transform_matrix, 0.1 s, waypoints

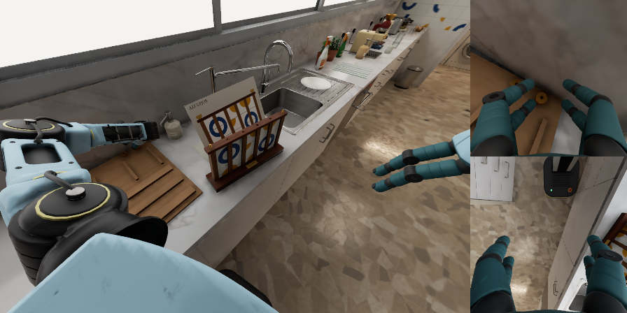R 379 -157 1307, 0 0 -100, 0 100 0, 112, tips 19 -66 131, 19 66 131, -19 66 131, -19 -66 131. L 351 755 1023, 1 85 -53, 94 18 30, 41, tips 18 29 131, 19 -29 131, -19 -28 131, -19 29 131. Base. Head 32 49. Camera 119 43 1534, 56 34 -75, 52 -85 0
right matrix: -1.000 0.000 -0.002 0.379 0.000 1.000 0.000 -0.157 0.002 0.000 -1.000 1.307; gripper: 0.112; thumb: 0.019 -0.066 0.131; index: 0.019 0.066 0.131; middle: -0.019 0.066 0.131; ring: -0.019 -0.066 0.131
left matrix: -0.350 0.937 0.008 0.351 0.503 0.180 0.845 0.755 0.791 0.300 -0.534 1.023; gripper: 0.041; thumb: 0.018 0.029 0.131; index: 0.019 -0.029 0.131; middle: -0.019 -0.028 0.131; ring: -0.019 0.029 0.131
base: 0.000 0.000 0.000
head: 0.550 0.849

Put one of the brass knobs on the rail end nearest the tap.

right matrix: -1.000 0.000 -0.001 0.379 0.000 1.000 0.000 -0.158 0.001 0.000 -1.000 1.307
left matrix: 0.069 0.988 0.139 0.353 0.603 -0.152 0.783 0.788 0.795 0.030 -0.606 1.010; thumb: 0.018 0.028 0.131; index: 0.019 -0.028 0.131
head: 0.542 0.849
